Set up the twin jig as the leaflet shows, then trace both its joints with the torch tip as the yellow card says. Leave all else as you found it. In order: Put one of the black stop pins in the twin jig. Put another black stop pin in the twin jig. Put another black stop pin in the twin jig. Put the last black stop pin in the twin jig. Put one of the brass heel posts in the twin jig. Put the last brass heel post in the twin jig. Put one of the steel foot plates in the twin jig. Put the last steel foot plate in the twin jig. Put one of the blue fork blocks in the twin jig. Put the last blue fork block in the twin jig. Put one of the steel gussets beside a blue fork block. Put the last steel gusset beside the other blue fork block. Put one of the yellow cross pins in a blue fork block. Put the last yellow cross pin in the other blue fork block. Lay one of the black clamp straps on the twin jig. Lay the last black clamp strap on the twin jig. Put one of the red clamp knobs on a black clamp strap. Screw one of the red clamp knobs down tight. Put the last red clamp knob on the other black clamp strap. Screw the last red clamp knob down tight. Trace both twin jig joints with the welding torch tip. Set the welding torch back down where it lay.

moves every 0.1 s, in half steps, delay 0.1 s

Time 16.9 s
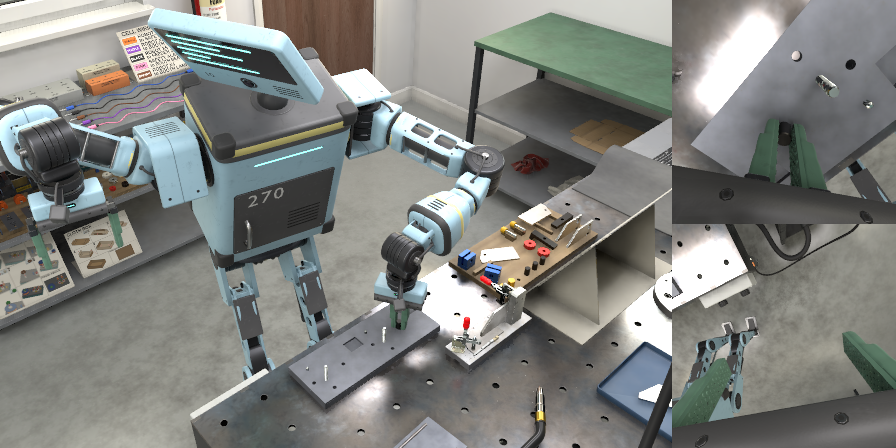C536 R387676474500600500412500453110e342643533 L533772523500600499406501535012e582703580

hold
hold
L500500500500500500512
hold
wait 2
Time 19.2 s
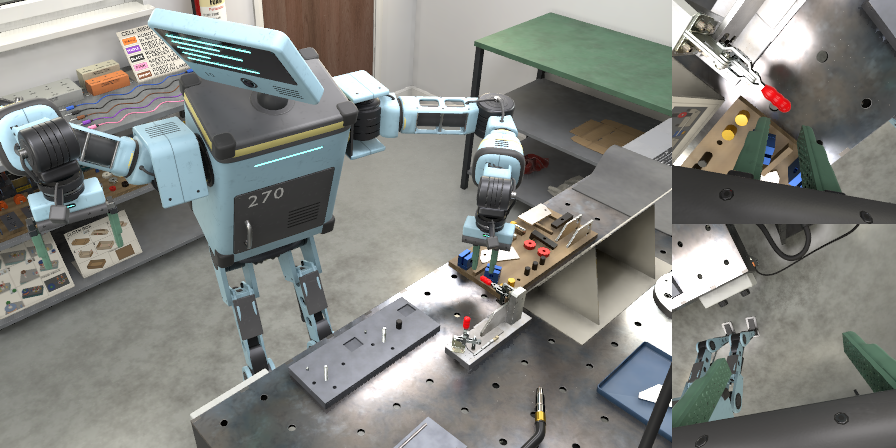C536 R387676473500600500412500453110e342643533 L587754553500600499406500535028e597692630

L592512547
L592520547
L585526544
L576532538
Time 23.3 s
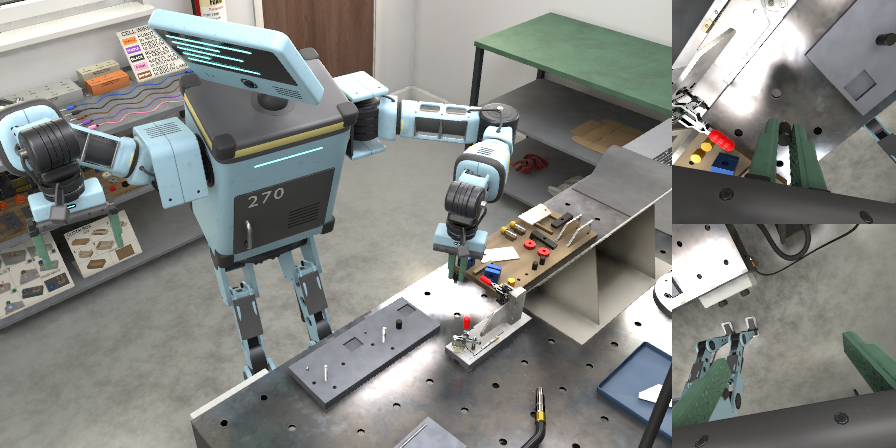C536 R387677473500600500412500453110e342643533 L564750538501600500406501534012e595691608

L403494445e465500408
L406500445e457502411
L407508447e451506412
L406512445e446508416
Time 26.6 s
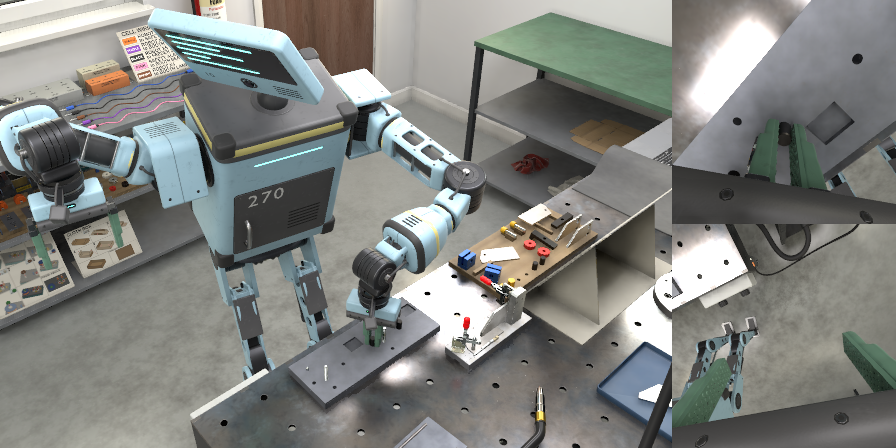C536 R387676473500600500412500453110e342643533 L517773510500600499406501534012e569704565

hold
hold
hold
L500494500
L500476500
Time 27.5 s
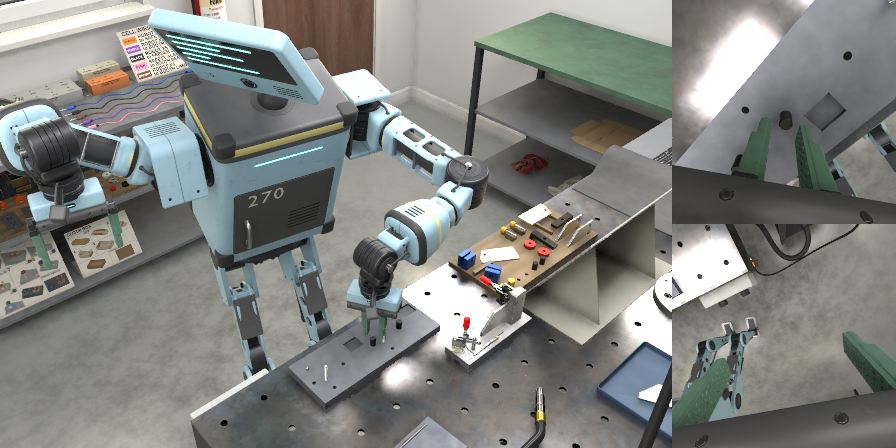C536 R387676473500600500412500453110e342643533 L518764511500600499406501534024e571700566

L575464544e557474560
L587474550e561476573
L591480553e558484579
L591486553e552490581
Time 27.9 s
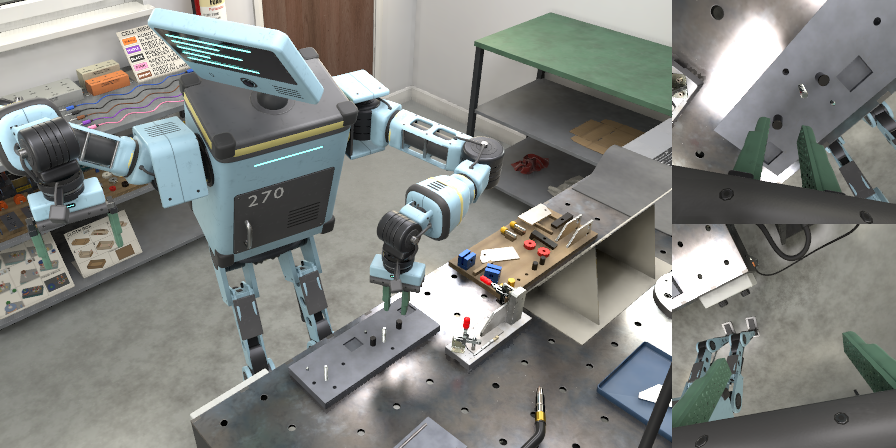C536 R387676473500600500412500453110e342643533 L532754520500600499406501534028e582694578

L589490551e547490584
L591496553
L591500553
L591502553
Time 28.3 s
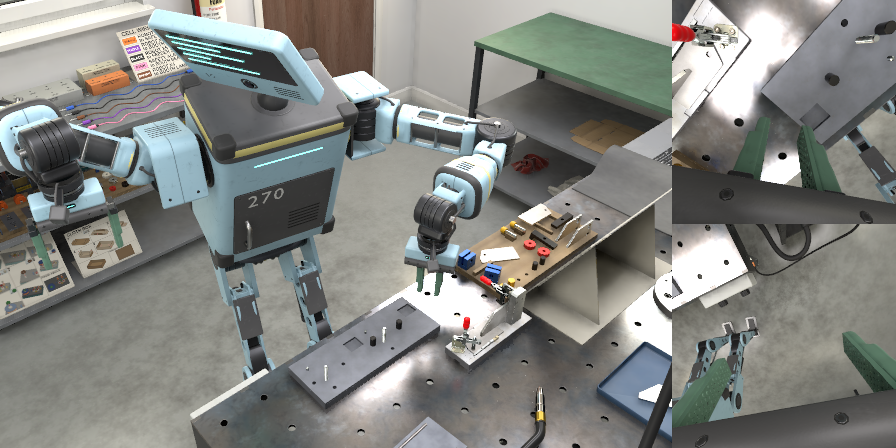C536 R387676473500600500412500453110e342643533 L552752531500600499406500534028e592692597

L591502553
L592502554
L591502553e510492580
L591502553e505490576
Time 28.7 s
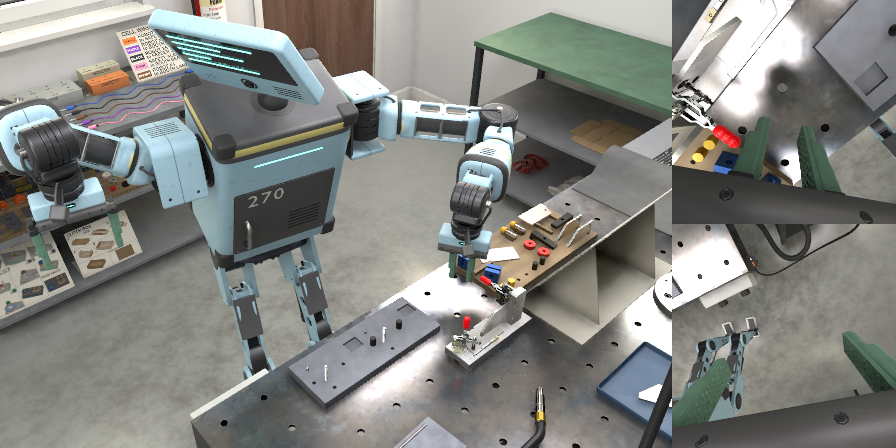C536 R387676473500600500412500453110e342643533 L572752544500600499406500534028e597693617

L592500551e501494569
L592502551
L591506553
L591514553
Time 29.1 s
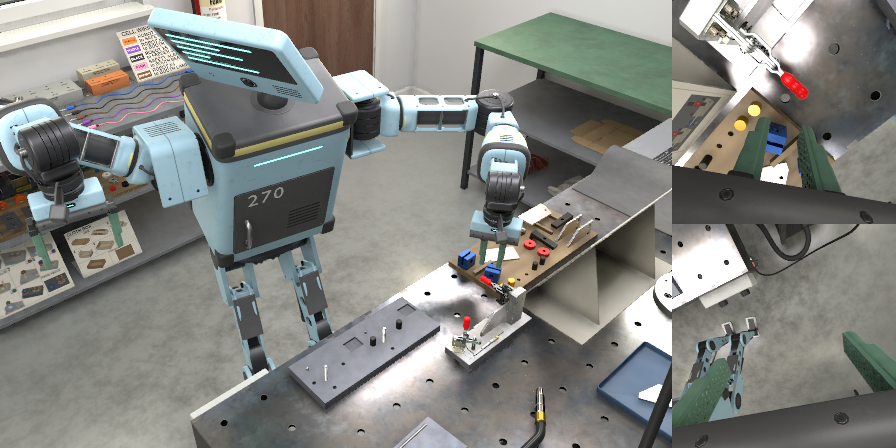C536 R387676474500600500412500453110e342642533 L592752556500600499406500534028e597691633

L591518553
L589520551
L586524549
L578528544
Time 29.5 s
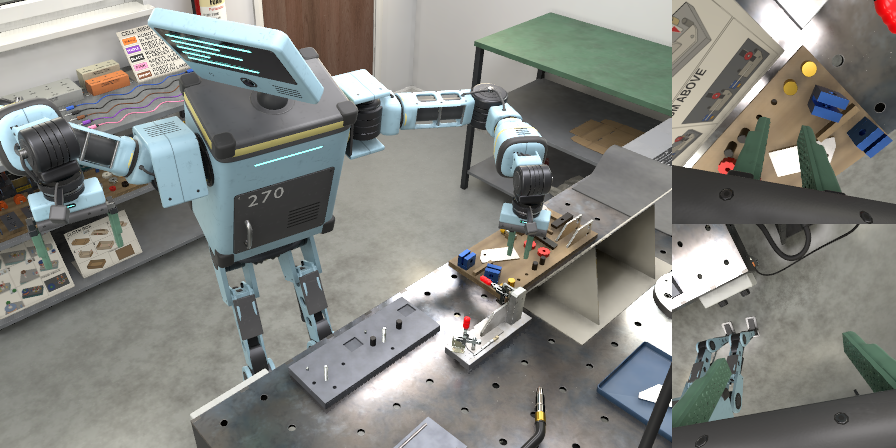C536 R387676474500600500412500453110e342643533 L611756568500600499406500534028e596692643

L561532536
L534534518
L512530507
L503516501
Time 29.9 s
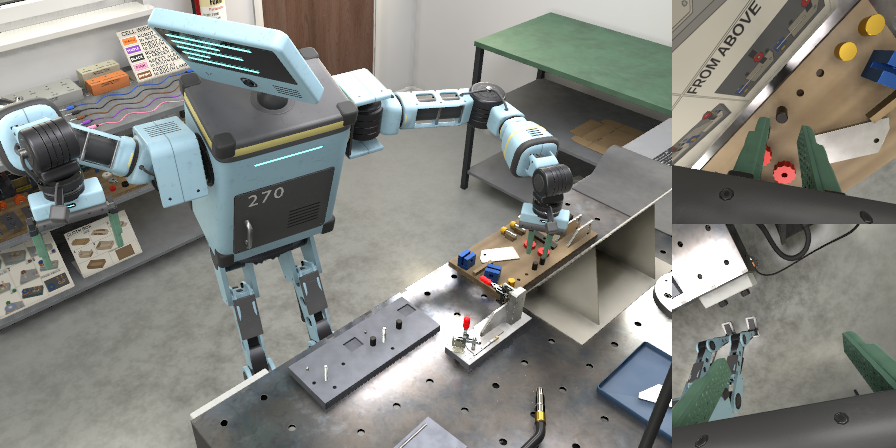C536 R387676474500600500412500453110e342643533 L624763576500600499406500534028e595693645

hold
hold
L499514498
L499528498
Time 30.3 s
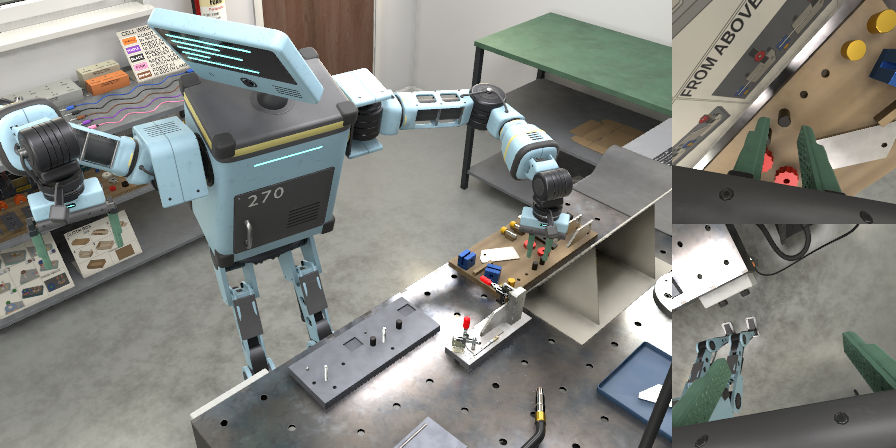C536 R387676474500600500412500453110e342643533 L625765576500600499406501534028e595693645

L499534498
L499534498
L500524500e501498494
L501514502
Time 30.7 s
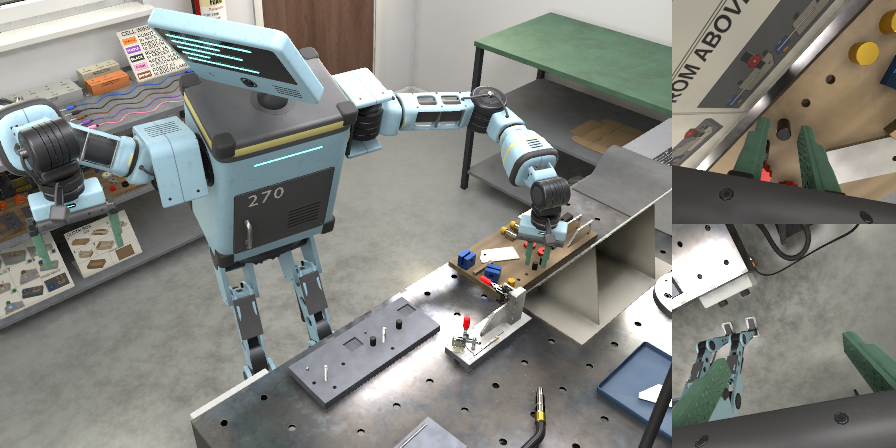C536 R387676473500600500412500453110e342643533 L624771575501600499406501534028e595695643

L500504500499500498500
hold
hold
L500500500500500500472
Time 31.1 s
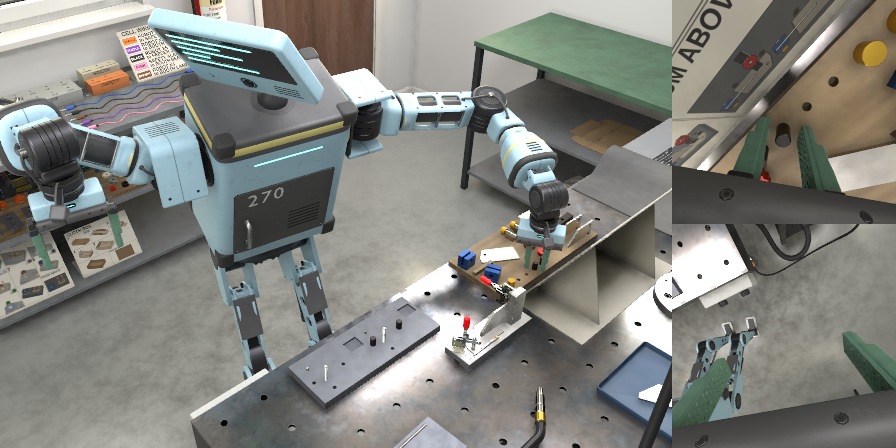C536 R387676473500600500412500453110e342643533 L624773575501600499406501535028e595695643

hold
hold
hold
L500496500
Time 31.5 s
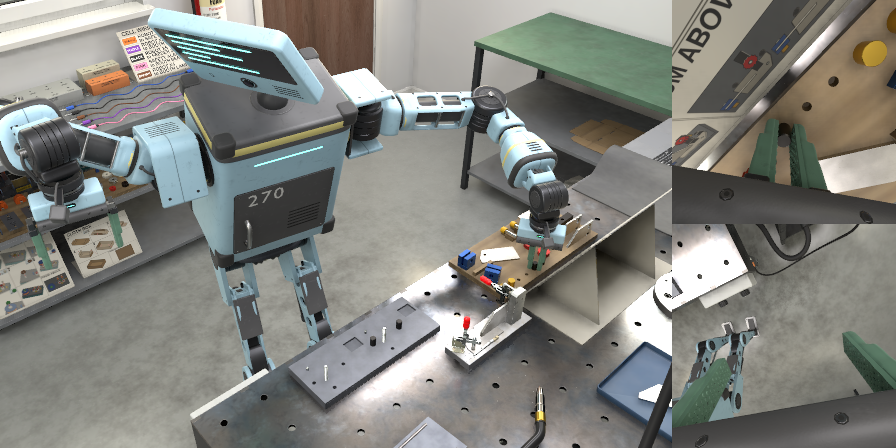C536 R387676473500600500412500453110e342643533 L624773575501600499406501535012e595695643

L500480500
L500460500
L495446496
L484440491
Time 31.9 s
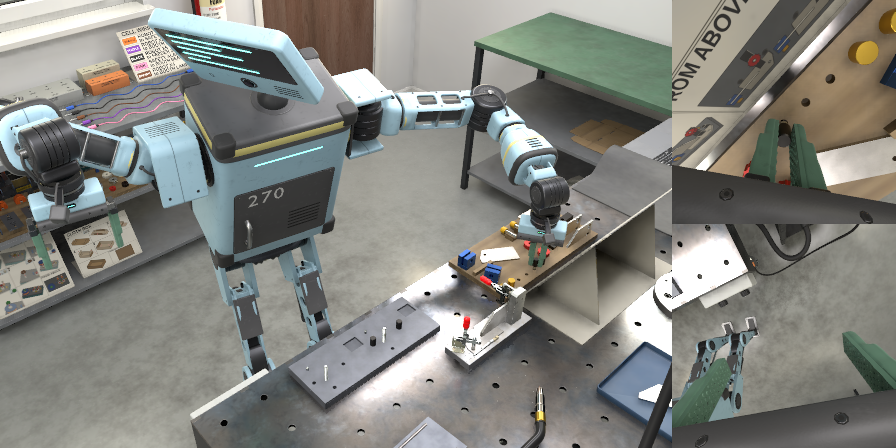C536 R387676473500600500412500453110e342643533 L624769575501600499406502534012e595694644

L460450476
L436464461
L421474450
L414480447
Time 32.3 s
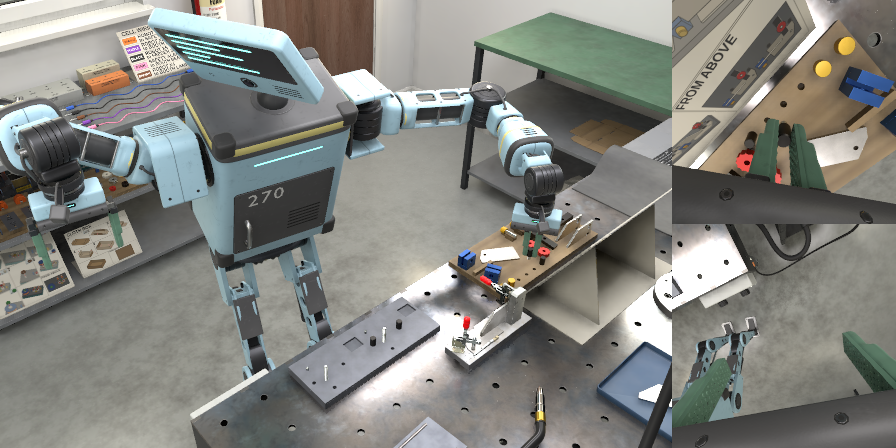C536 R387676474500600500412500453110e342643533 L616758570501600499406502534012e595692644

L411484446e507496457
L410486445e507494452
L408488446e504498442
L408494446e503500436
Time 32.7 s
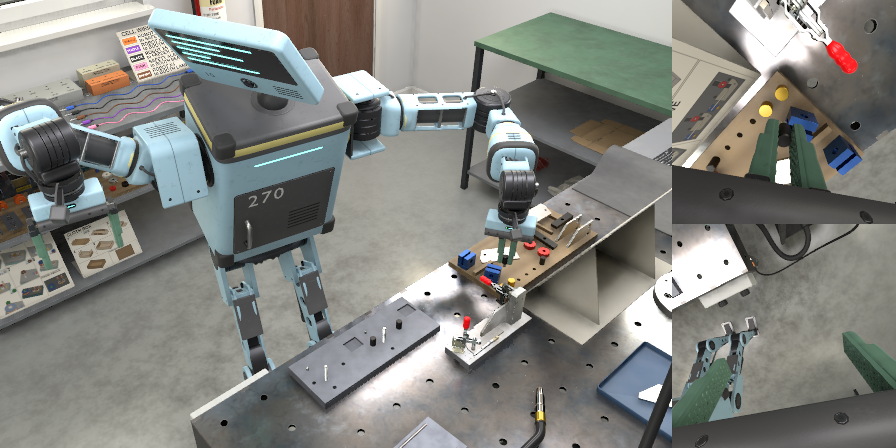C536 R387676474500600500412500453110e342643533 L597754558501600499406502534012e597692635

L410500445
L409502443
L409500443
L408500446
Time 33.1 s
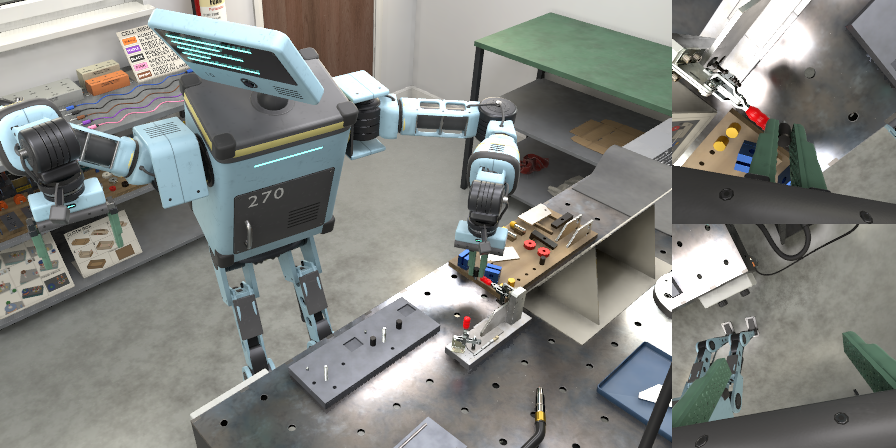C536 R387676473500600500412500453110e342643533 L577754545501600499406501534012e597692620

L411500446e482500416
L410502445e475498413
L410500445e470502412
L407500444e463504412
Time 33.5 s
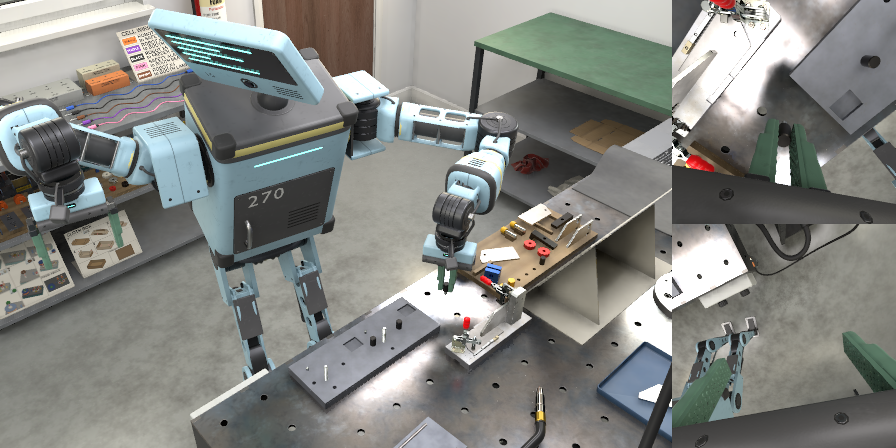C536 R387676474500600500412500453110e342643533 L557754533501600499406501534012e593693601

L410502445e457506414
L410500445e452504417
L408502446e445506419
L410500445e439504423
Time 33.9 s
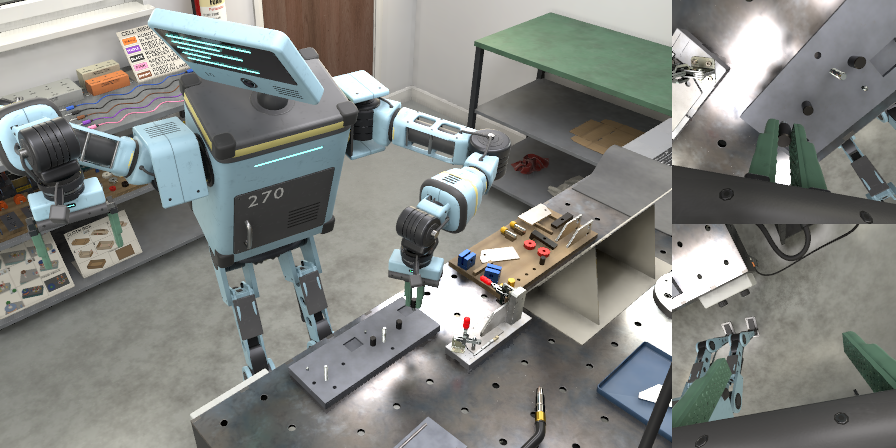C536 R387676473500600500412500453110e342643533 L535754519501600499406501534012e581694576

L410504445e434506426
L410510445e429508430
L411520446e423514436
L414524447e422516444
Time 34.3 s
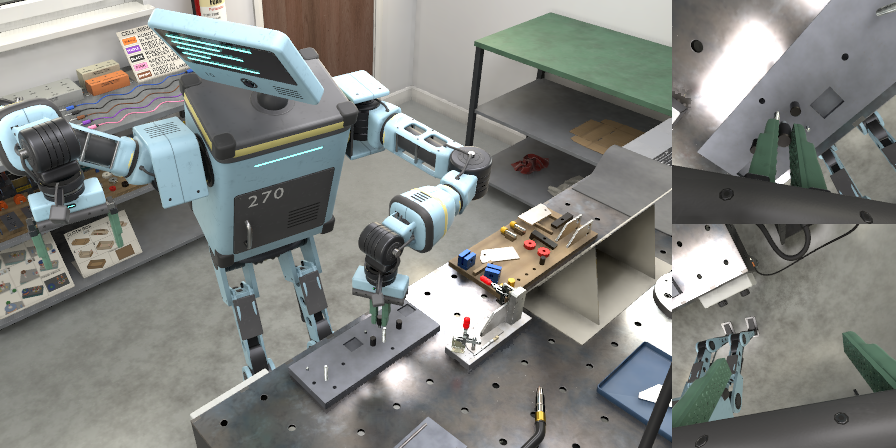C536 R387677473500600500412500453110e342643533 L518756508501600499406501534012e570695564

L424536455e426520454
L439544464
L466542477
L487536492
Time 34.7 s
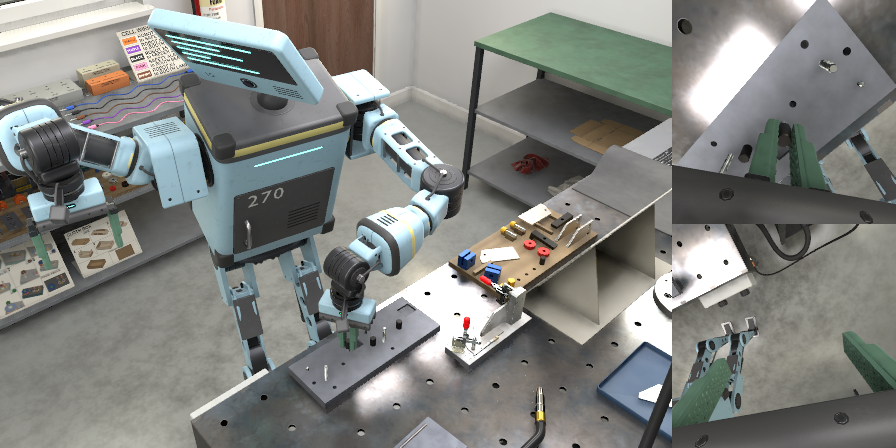C536 R387676473500600500412500453110e342643533 L501763497501600499406501534012e553700553

L499522498
hold
hold
hold
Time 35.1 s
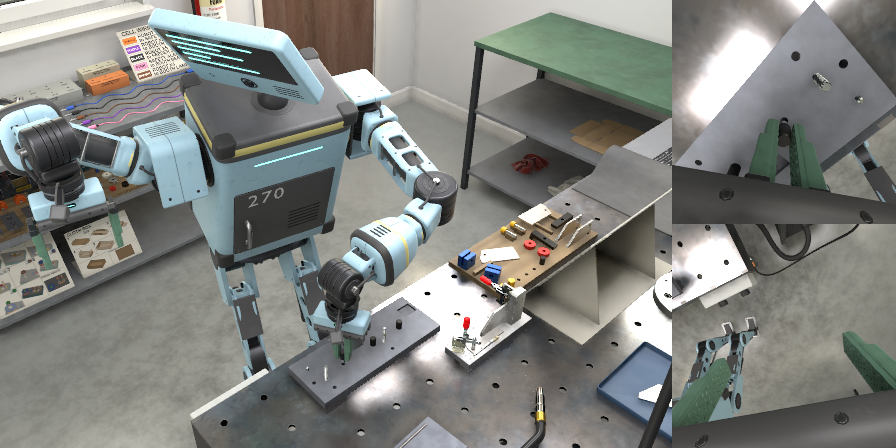C536 R387676474500600500412500453110e342643533 L500768496501600499406501534012e551703552

L500502500
L500506500
L500510500
L500510500
L500510500
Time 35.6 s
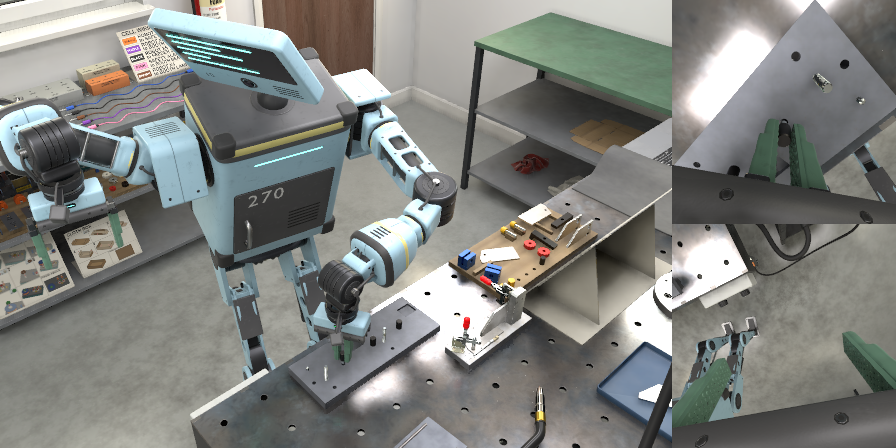C536 R387676473500600500412500453110e342643533 L500769496501600499406501534012e551703553

L500512500
L500512500
L500510500
L500510500
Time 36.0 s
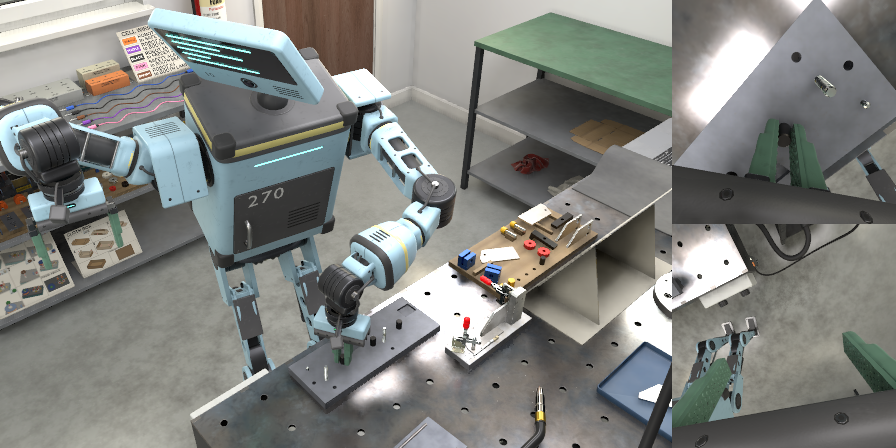C536 R387676473500600500412500453110e342643533 L500772496501600499406501534012e550705553

hold
hold
L500504500501500502500
hold
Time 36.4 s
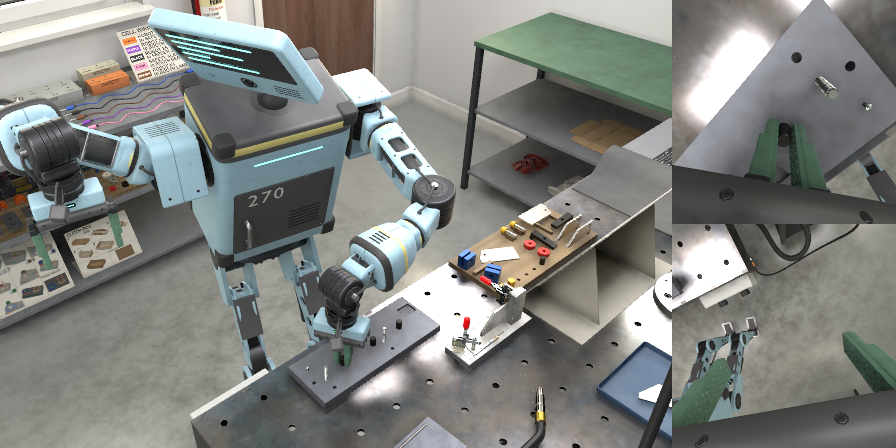C536 R387676474500600500412500453110e342643533 L500772496501600499406501534012e550705553

hold
L500500500
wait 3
L500500500500500500512
hold
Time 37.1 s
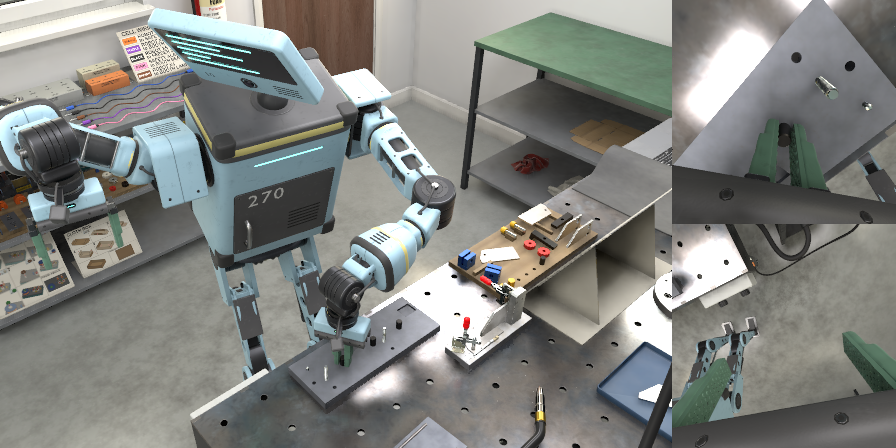C536 R387676474500600500412500453110e342643533 L500772496500600499406500535014e550705553

hold
hold
hold
L500486500
L503468501
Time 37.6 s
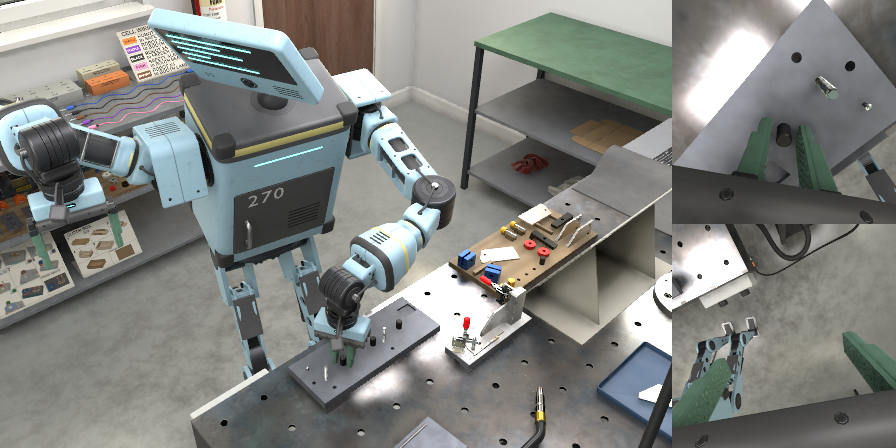C536 R387676473500600500412500453110e342643533 L500772496500600499406500534024e550705553

L519452511
L539446527500500500504
L564456539
L580470548e578478549
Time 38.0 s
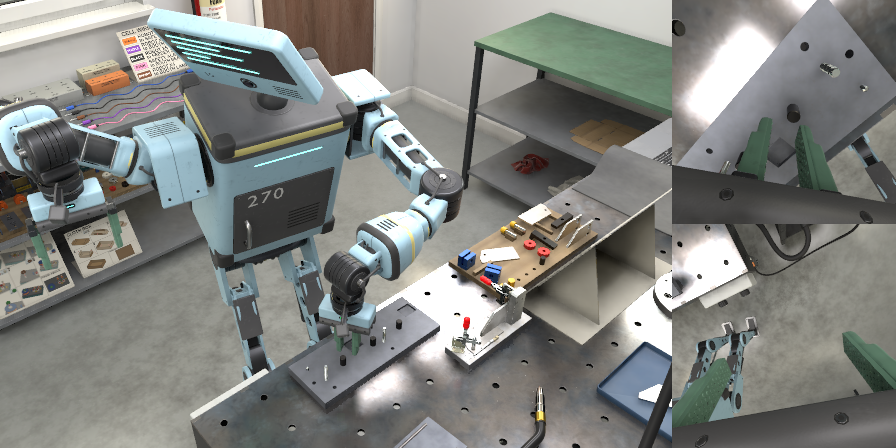C536 R387676473500600500412500453110e342643533 L506762500500600499406501535028e560700557

L587478555e581480559
L588482556e578484566
L589484554e571486570
L590486555
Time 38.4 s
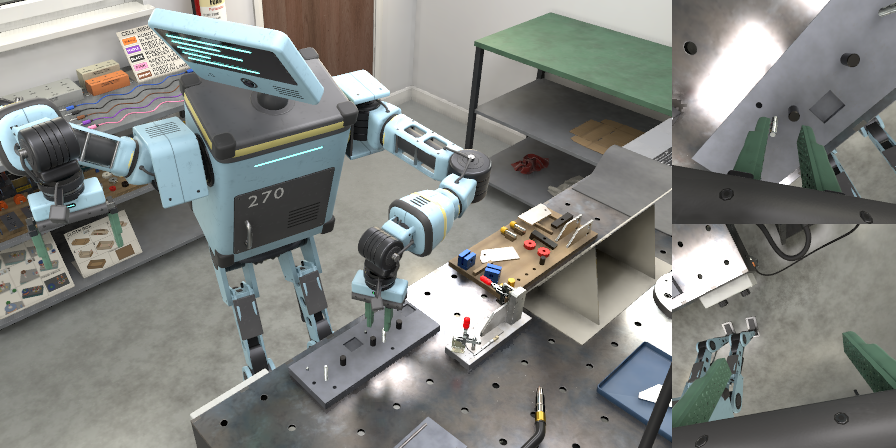C536 R387676473500600500412500453110e342643533 L522757510500600498406501534028e573697568

L589488554
L588496556
L588498556
L590498555e542490585
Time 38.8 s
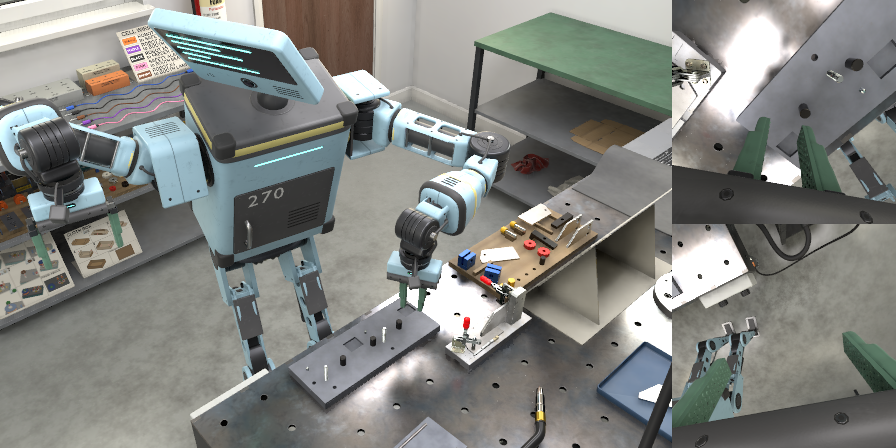C536 R387676473500600500412500453110e342643533 L542755523500600499406501534028e587695585

L590498555e536488586
L590498555e530492588
L590498555e524494590
L588498556e518494584
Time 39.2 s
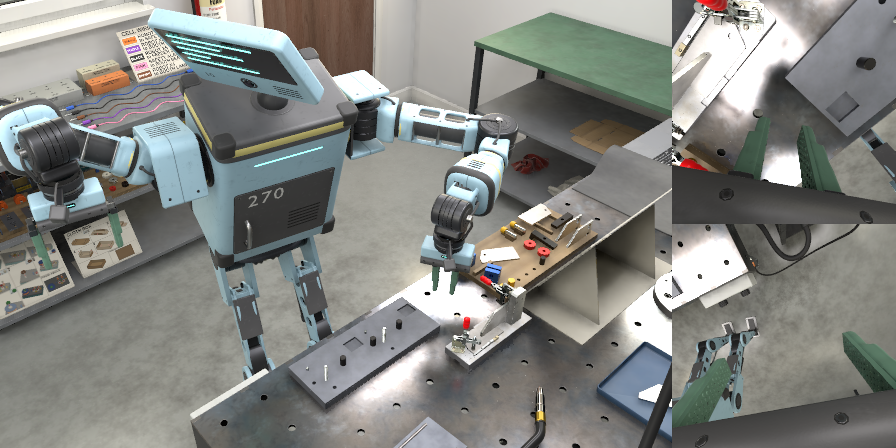C536 R387676474500600500412500453110e342643533 L561755536500600499406500535028e595693605

L589498554e513494580
L590498555e507496579
L590496555e503494577
L589498554e500494572
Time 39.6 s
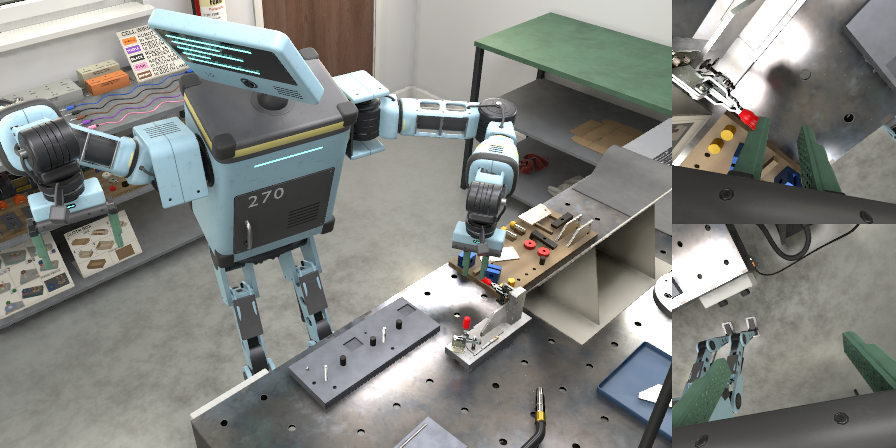C536 R387676473500600500412500453110e342643533 L581754548500600499406500535028e597692624

L589502554e497498564
L590504555e495498557
L588512556e493500550
L589514554e493498543
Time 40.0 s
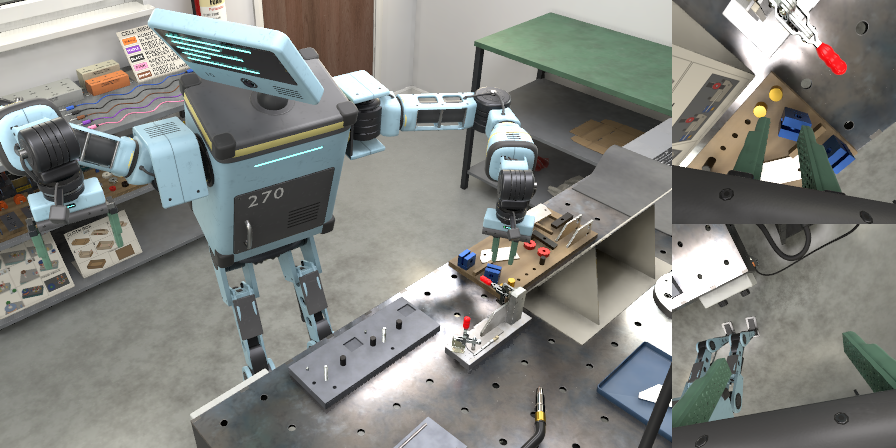C536 R387676473500600500412500453110e342643533 L600754561500600499406500535028e596692638

L589516554
L589514554
L582518551
L572524546
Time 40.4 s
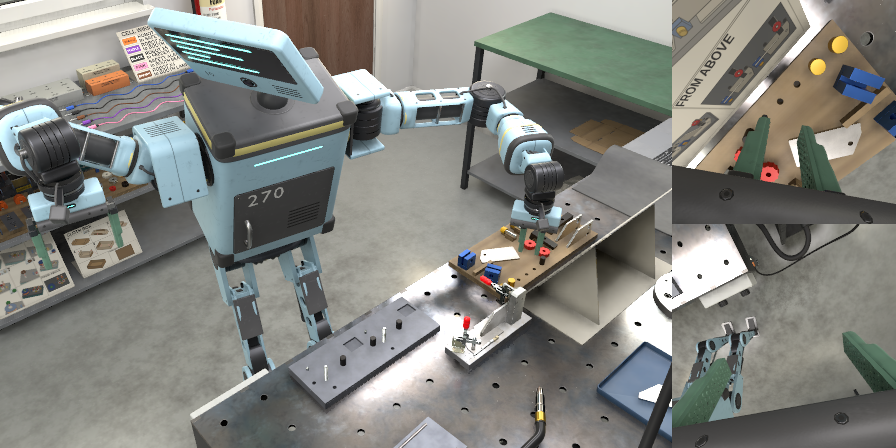C536 R387676473500600500412500453110e342643533 L620758574500600499406500535028e595692646

L549530530
L523532513
L506524501
hold
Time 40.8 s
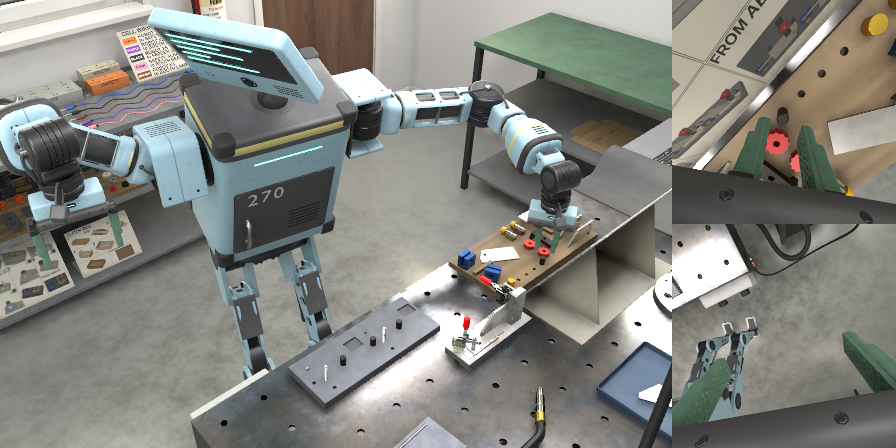C536 R387676474500600500412500453110e342642533 L631764581500600499406500535028e595693647

hold
hold
L500514500
L500528500
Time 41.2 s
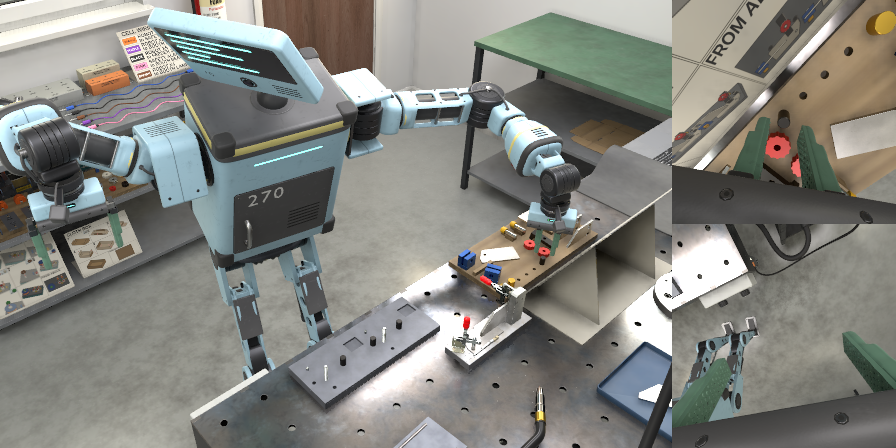C536 R387676474500600500412500453110e342642533 L631765581501600499406501535028e595693647

L500534500
L500532500
L500524500
L500514500
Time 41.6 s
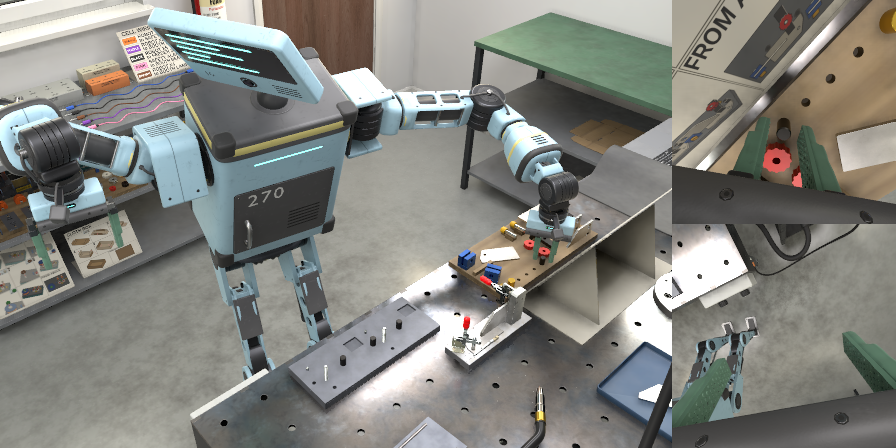C536 R387676473500600500412500453110e342642533 L631771581501600500406501535028e595695645

hold
hold
L500500500499500498472
hold
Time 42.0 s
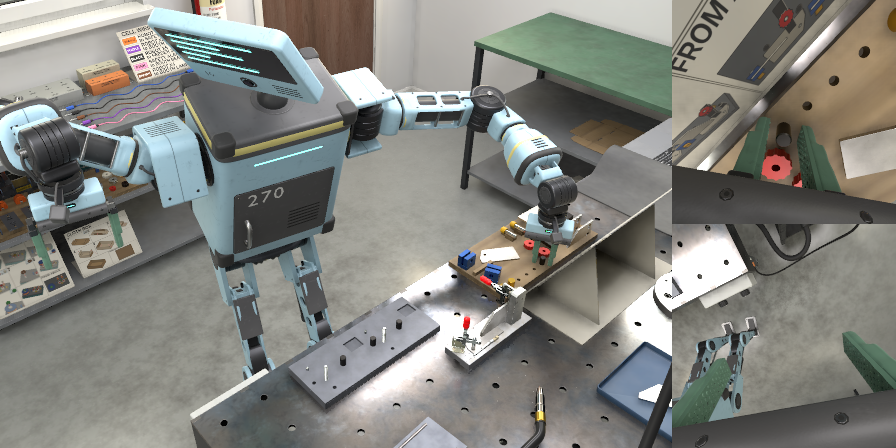C536 R387676473500600500412500453110e342642533 L631773581501600500406501535028e595695645

hold
hold
L500496500
L500480500
